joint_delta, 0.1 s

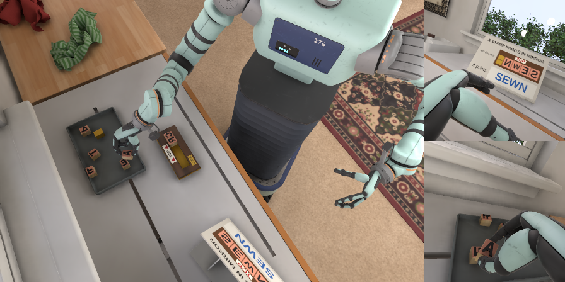R joints 25 26 -4 112 32 -112 118, 546 -321 857, 39 17 -91, 48 -88 4, 14, tips 13 21 104, 13 58 105, 6 37 58. L joints -33 41 11 132 108 -27 17, 329 273 882, 33 -87 -36, -94 -33 -9, 81, tips 13 10 103, 18 -89 104, 3 -89 105. Torso joints 218. Base. Camera 731 44 1673, -39 -18 -90, -50 87 4

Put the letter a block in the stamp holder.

R470537491545554539451486t500503499i500497499m500500500 L500501500501499501501500 B500500500
